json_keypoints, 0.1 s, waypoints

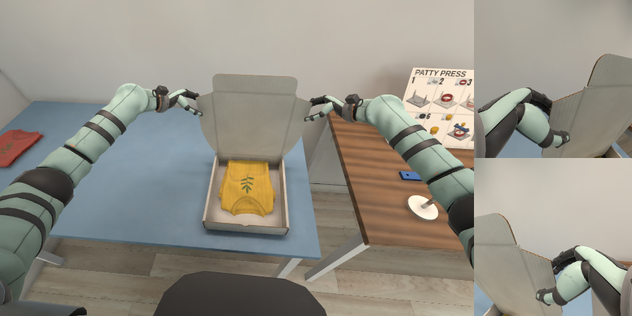R 622 -168 293, -1 82 -58, 100 0 0, 39, tips 12 13 105, 18 66 105, 3 65 106. L 621 173 292, 0 -82 -58, -100 -1 0, 39, tips 12 -14 105, 18 -65 106, 3 -66 105. Base. Head 5 50. Camera 79 7 715, 63 6 -78, 9 -100 0
{"right": {"points": [623.2, -266.1, 361.9, 592.7, -168.1, 293.0, 652.2, -167.9, 292.7], "thumb": [12.2, 13.5, 104.8], "index": [17.7, 65.8, 105.3], "middle": [3.2, 65.3, 105.6]}, "left": {"points": [620.3, 270.5, 361.3, 590.8, 172.4, 292.0, 650.3, 172.8, 291.7], "thumb": [12.2, -13.6, 104.6], "index": [17.6, -65.4, 105.7], "middle": [3.3, -66.0, 105.5]}, "base": [0.0, 0.0, 0.000], "head": [0.087, 0.872]}

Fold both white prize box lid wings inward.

{"right": {"points": [621.5, -266.2, 362.6, 597.9, -168.3, 293.3, 644.9, -168.2, 293.3], "thumb": [12.2, 20.5, 104.8], "index": [17.7, 60.8, 105.3], "middle": [3.2, 59.3, 105.6]}, "left": {"points": [620.0, 270.7, 361.4, 596.7, 172.7, 292.1, 643.8, 172.9, 291.9], "thumb": [13.2, -20.6, 104.6], "index": [17.6, -59.4, 105.7], "middle": [3.3, -61.0, 105.5]}, "base": [0.0, 0.2, 0.000], "head": [0.090, 0.872]}
